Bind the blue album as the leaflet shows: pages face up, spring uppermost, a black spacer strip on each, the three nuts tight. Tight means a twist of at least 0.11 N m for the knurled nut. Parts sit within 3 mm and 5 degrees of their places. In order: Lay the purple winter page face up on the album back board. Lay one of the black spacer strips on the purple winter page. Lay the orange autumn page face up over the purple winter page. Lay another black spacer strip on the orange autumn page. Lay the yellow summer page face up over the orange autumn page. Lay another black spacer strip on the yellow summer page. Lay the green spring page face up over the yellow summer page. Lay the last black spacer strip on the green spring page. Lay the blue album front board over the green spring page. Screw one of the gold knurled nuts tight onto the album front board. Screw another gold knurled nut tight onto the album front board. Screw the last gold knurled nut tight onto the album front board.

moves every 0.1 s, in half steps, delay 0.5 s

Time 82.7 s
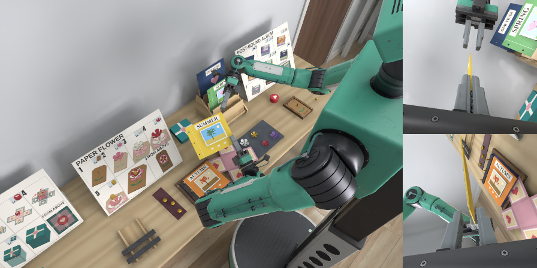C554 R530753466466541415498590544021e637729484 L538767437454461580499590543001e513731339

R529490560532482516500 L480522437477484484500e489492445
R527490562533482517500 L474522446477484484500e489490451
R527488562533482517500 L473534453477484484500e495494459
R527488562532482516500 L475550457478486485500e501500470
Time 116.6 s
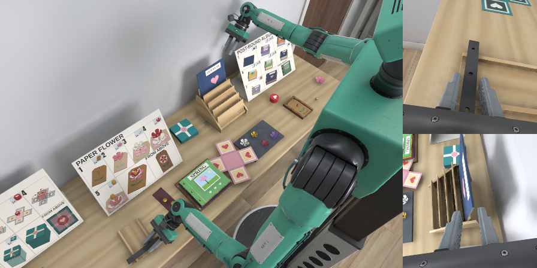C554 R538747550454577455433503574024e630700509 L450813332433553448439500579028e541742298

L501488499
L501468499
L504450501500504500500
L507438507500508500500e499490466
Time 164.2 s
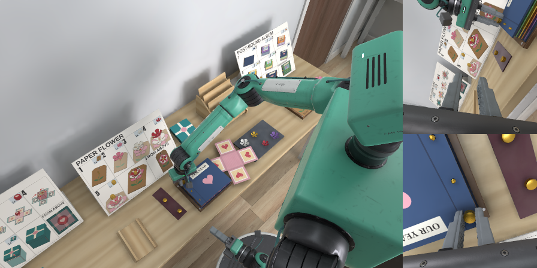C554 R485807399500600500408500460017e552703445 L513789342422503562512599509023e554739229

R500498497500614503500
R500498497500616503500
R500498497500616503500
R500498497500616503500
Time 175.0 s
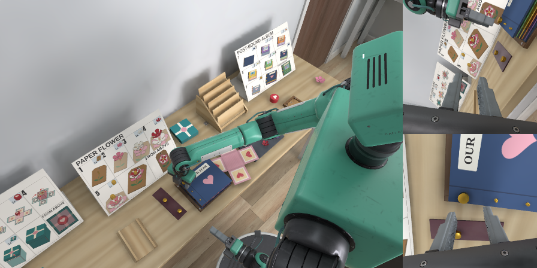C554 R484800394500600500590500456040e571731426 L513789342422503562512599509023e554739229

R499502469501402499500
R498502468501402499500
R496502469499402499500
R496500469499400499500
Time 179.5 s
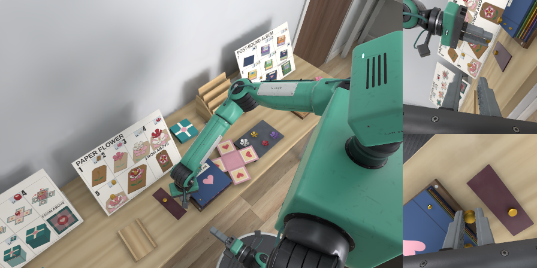C554 R487801378500600500404500472016e545701438 L513788342422503562512599509023e554739229

R516490521499408499500
R515490519500414497500
R512490517501428499500
R510494512501444499500
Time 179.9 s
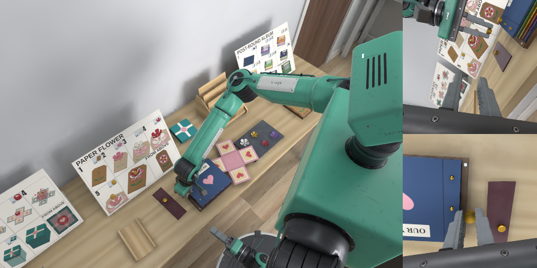C554 R490799383499600500452500412016e543694443 L513789342422503562512599509023e554739229

R509504508500462500500
R506514503500478500500
R504512501
R503504500500498500500
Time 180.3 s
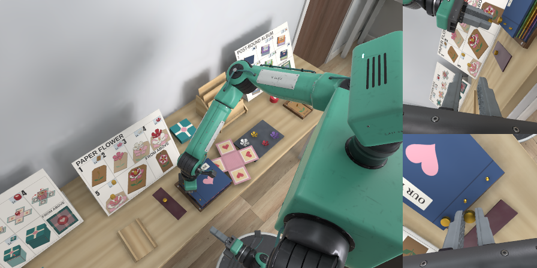C554 R493797387500600500517500401016e542687447 L513789342422503562512599509023e554739229

hold
hold
R501512499
R503524497
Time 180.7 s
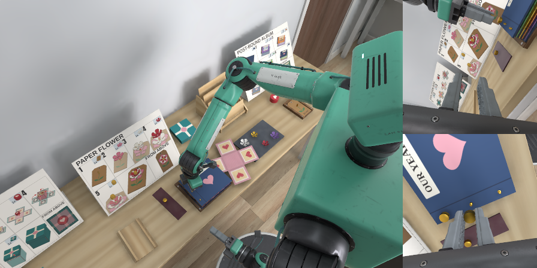C554 R495798389500600500546500411016e542685447 L513789342422503562512599509023e554739229

R503530497
R500526497
R503520497
R503514500
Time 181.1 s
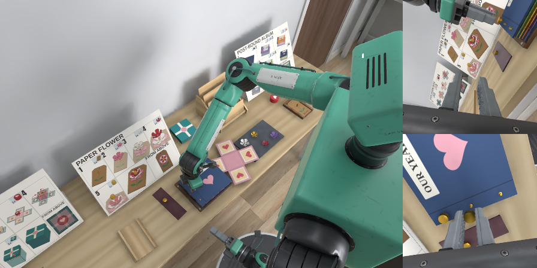C554 R495798389500600500547500412016e542685447 L513788342422503562512599509023e554739229

R501506501
hold
R501500499
hold
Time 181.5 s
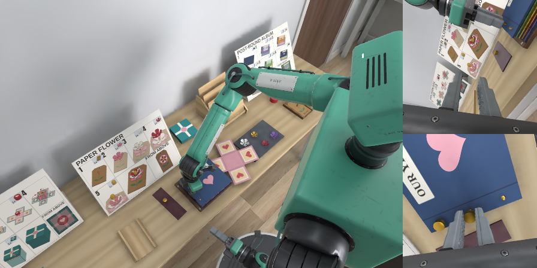C554 R495805389500600500547500412016e542689445 L513789342422503562512599509023e554739229

R501500499500506500500
R501500499501546501500
R501500499500590503500
R501500499499612501500
R501500499499616501500
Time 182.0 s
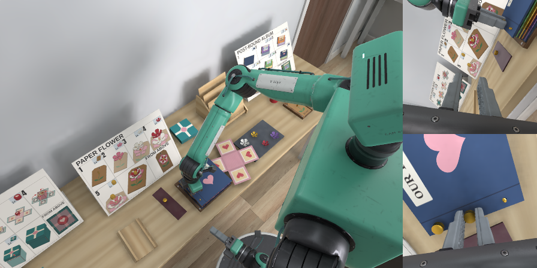C554 R495806389500600500547500412016e542690444 L513789342422503562512599509023e554739229

R503500497499616501500
R503500497500616503500
R503500497500616503500
R503500497499616501500
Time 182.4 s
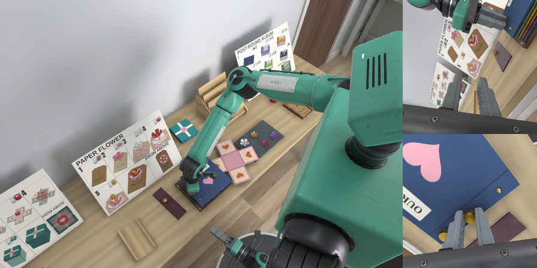C554 R495806389500600500507500400016e544693444 L513789342422503562512599509023e554739229

R503500497499618501500
R503500497499618501500
R501500499500616503500
R501500499500616503500
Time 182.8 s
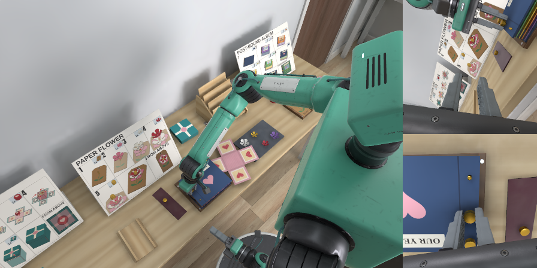C554 R495806389500600501431500428016e549699445 L513789342422503562512599509023e554739229

R501500499500616503500
R503500497500616503500
R503500497500618503500
R501500499500616503500
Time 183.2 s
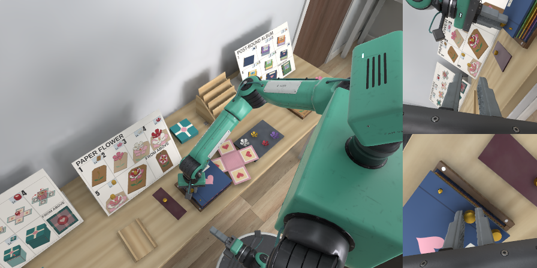C554 R495806389500600500400500493016e555706445 L513788342422503562512599509023e554739229

R501500499500616503500
R501500499500616503500
R501500499499616501500
R501500496499614501500
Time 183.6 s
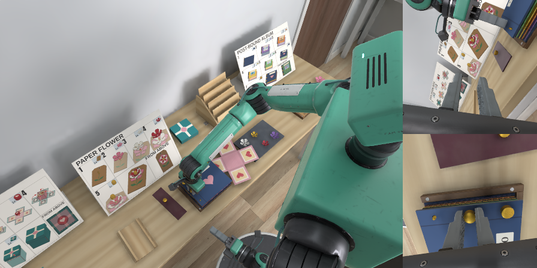C554 R495806389500600500428500570016e561713443 L513789342422503562512599509023e554739229

R501500496499616501500
R501500496500616503500
R500500497500618503500
R500500497499618501500
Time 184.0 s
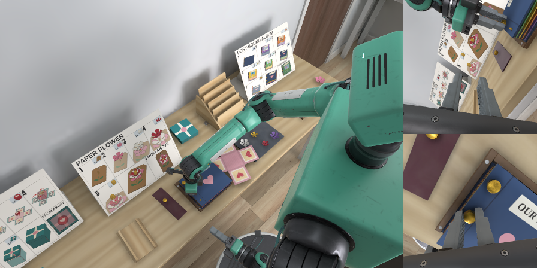C554 R495806389500600500514500599016e567720440 L513789342422503562512599509023e554739229

R501500496499618501500
R501500496499606501510
R501500496499570501509
R501500499500522500500
